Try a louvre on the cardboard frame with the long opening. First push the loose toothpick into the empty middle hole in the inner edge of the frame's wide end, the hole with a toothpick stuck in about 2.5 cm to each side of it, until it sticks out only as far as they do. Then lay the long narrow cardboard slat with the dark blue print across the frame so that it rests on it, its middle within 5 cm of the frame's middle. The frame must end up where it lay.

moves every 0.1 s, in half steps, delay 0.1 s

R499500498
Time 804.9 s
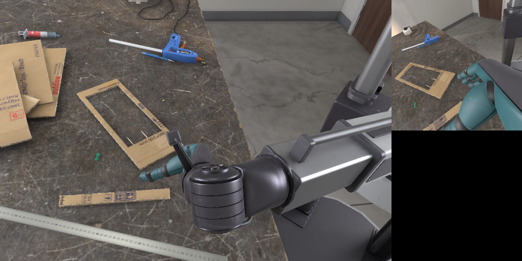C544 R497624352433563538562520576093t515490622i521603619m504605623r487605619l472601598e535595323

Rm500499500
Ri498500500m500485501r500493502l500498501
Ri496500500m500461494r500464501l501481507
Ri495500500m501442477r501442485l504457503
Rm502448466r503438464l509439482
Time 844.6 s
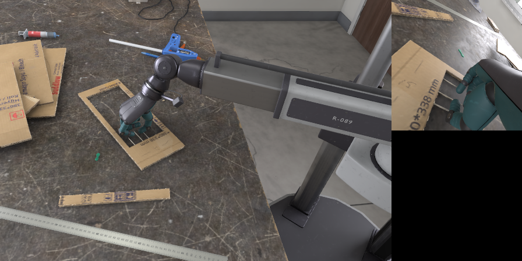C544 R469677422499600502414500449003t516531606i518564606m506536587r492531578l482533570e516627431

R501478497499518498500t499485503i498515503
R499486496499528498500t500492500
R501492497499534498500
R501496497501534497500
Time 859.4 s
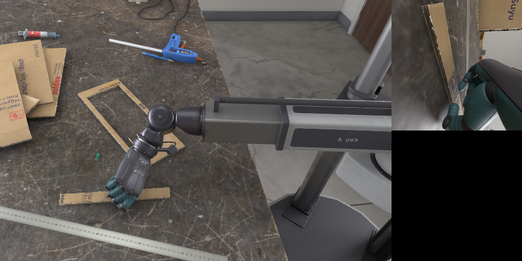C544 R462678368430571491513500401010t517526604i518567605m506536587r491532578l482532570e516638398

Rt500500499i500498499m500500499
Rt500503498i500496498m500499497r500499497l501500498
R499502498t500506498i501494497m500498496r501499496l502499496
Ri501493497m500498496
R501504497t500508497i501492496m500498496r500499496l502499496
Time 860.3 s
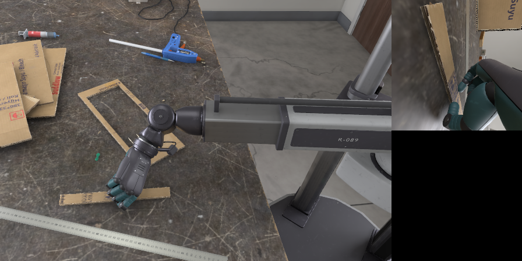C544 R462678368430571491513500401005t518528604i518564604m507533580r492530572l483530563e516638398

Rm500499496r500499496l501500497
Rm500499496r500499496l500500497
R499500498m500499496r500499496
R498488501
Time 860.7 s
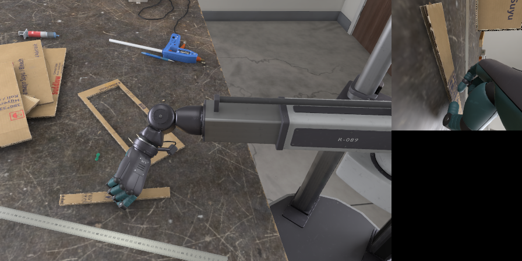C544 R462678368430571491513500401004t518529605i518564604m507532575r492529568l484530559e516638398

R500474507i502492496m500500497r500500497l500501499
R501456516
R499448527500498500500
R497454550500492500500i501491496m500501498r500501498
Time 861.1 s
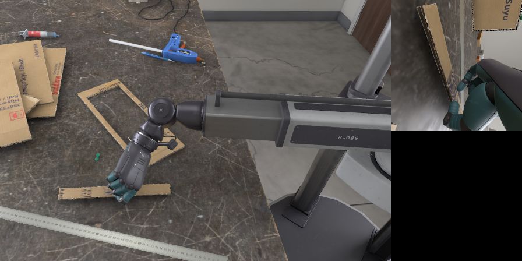C544 R462673370430571491513500401003t518530604i518565605m507532571r492528565l483531557e516633400

R498470573500486500500t500505497i501492496r500501498l501500500
R497484593500480500500i501491495
R497494600500478500500
R495498604500478500500
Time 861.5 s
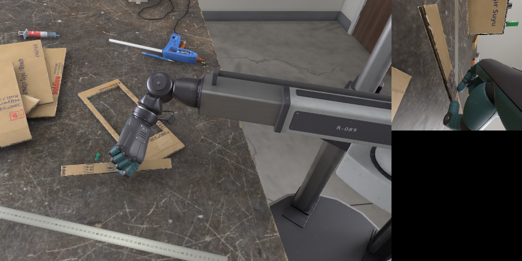C544 R462666384431571484522500403004t518530604i518565605m507533570r492529564l483531557e512627414

R497498603502478499500
R497498603502478499500
R496498602502478499500
R496498602502478499500
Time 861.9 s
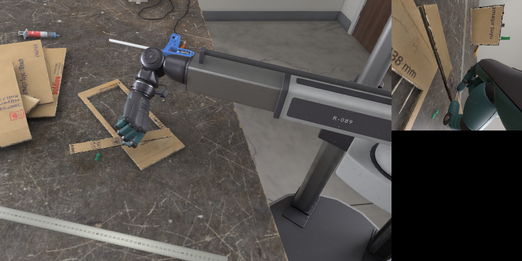C544 R461665406434570473538500407004t518530604i518565605m507533570r492529564l483531556e505627437

R496498602502478499500
R496500599500478500500
R497504589500480500500
R497518564502486499500
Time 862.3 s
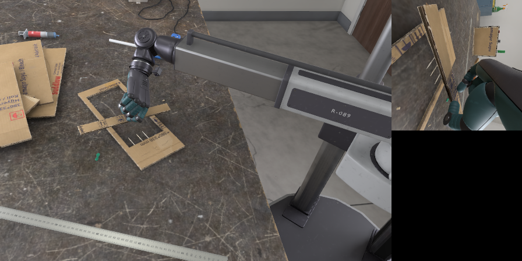C544 R461665427439570463552500415004t518530604i518565605m507533570r492529564l483531556e497626458

R498532537502492499500
R499538513t500504498
R499536503t500502499i501494497
R499528498t500500499i501495497m500500501l501500502
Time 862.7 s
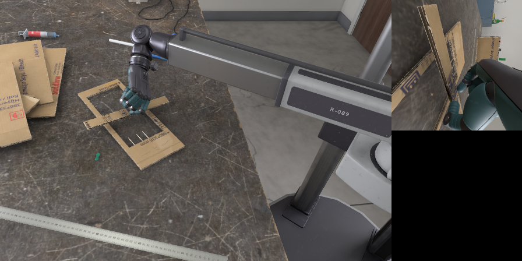C544 R460670437442570459558500419004t518530604i518565605m507533570r492529564l483531556e494631467

R501518497i501495498m500500502r499500500
R501508497m500500503l500500503
Rm500500503r499500500
hold
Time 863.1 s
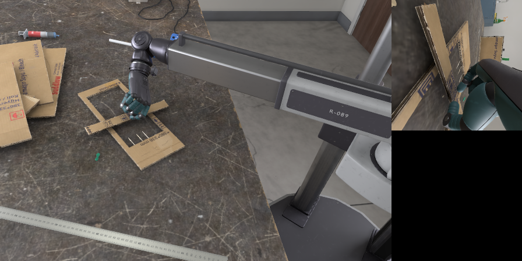C544 R460675437442571459558500419004t518529604i518564605m507533572r492529565l483531558e494635468

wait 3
R501498497
hold
hold
R501498497
R503500498
R503504498
R502506499
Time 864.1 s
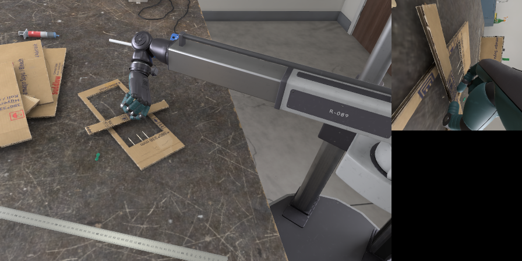C544 R461675437442571459558500419004t518529604i518564605m507532573r492529566l483531558e494635467

R499506498
R499504498
R501504497
R501498497t499502499i501495497r500500499l501500502
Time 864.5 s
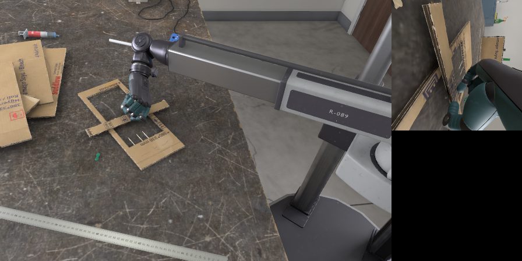C544 R461676437442571459558500419004t518529604i518564605m507532573r492529566l483531558e494636468

hold
Rl501500501
hold
hold
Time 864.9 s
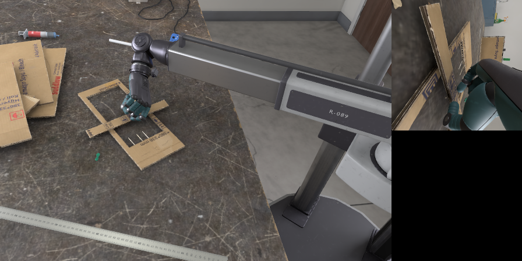C544 R461676437442571459558500419004t518529604i518564604m507532573r492529566l483531559e494636468

hold
Rt500501499i501497498
Rt500501500i500499500r500500499
Rt500499500i500501500r499500500l500500501
Rr499500500l499500500
Rt500498500i500501500r500500499l501500500
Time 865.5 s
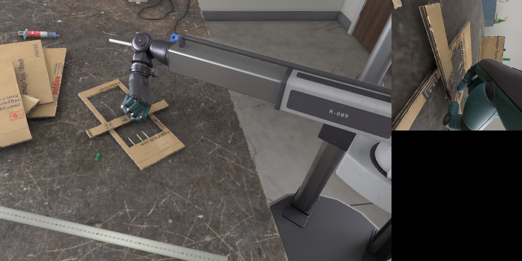C544 R461676437442571459558500419005t518529605i518564604m507533573r492529567l482531559e494636468

Rt499497500i499504501m500501503r500500503l500500502
Rt499494500i499507501m500502508r500501507l501501506
Rt499492501i499510500m500503509l500500505
Rt499490503i499511500m500501504r500502506l501500506
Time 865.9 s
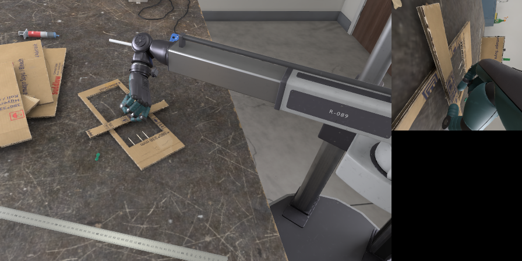C544 R461676437442571459558500419012t517524605i517570605m507534578r492529571l482531562e494636468

Ri499509501m499502506r500501503l500500505
Rr500501503
Ri499502501m500501505r500501503
Rl500501502
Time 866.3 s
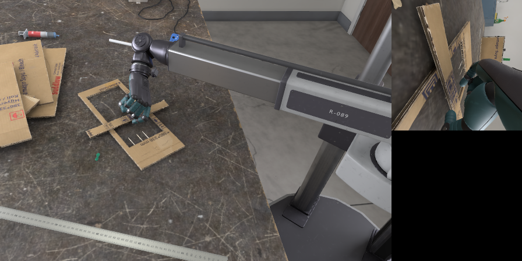C544 R461676437442571459558500419027t516515607i516580606m506536586r492531577l482531568e494636468

Rl500501502
Rl500501503
Rl500501502
hold
R501496497
R501490497
R501482497
R502472499
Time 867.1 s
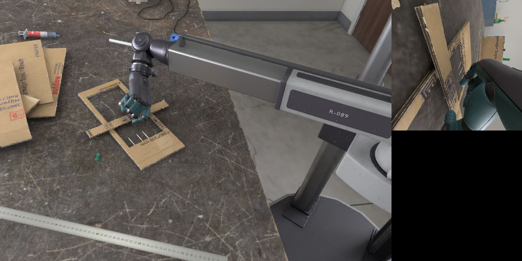C544 R461675437442571459558500419027t516515607i516580606m507536587r492532578l482532570e494635467

R503462498
R509452496
R516442494
R524436493
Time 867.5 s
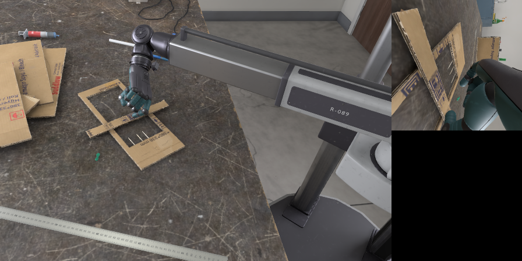C544 R462668437442571459558500419027t516515607i516580606m507536587r492532578l482532570e495629467

R531438492
R535440491
R535448491
R532460491
